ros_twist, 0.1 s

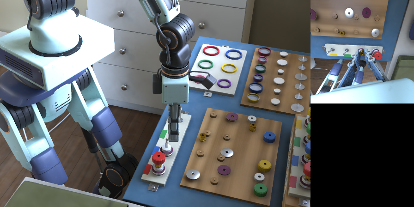R 443 6 100, 1 0 -100, 64 -77 0, 17. Base. Camera 949 -699 873, -49 61 -62, 78 63 0

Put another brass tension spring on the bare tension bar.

twist: {linear: {x: -0.046, y: -0.011, z: -0.013}, angular: {x: -0.03, y: 0.02, z: -0.96}}
gripper: {position: 0.007}
cmd_vel: {linear: {x: 0.000, y: 0.000}, angular: {z: 0.00}}
